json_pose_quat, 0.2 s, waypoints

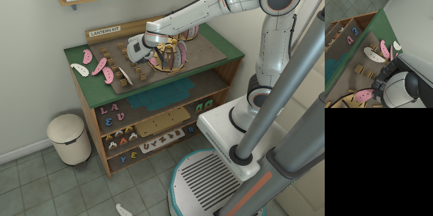R 563 246 1009, 47 -59 -66, 43 80 -41, 0, tips 21 56 176, 33 76 178, 9 77 177, -14 61 80, -31 59 72. Base. Camera -261 678 1699, 54 -37 -75, -49 -87 7
{"arm": {"position": [0.563, 0.246, 1.009], "rotation": [0.306, 0.146, 0.898, -0.280], "gripper": 0.000, "thumb": [0.021, 0.056, 0.176], "index": [0.033, 0.076, 0.178], "middle": [0.009, 0.077, 0.177], "ring": [-0.014, 0.061, 0.080], "little": [-0.031, 0.059, 0.072]}, "base": [0.000, 0.000, 0.000]}

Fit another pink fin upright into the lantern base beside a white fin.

{"arm": {"position": [0.575, 0.232, 1.022], "rotation": [0.246, 0.271, 0.905, -0.216], "thumb": [0.026, 0.090, 0.160], "index": [0.029, 0.058, 0.170], "middle": [0.008, 0.062, 0.170], "ring": [-0.014, 0.061, 0.079], "little": [-0.030, 0.059, 0.072]}}
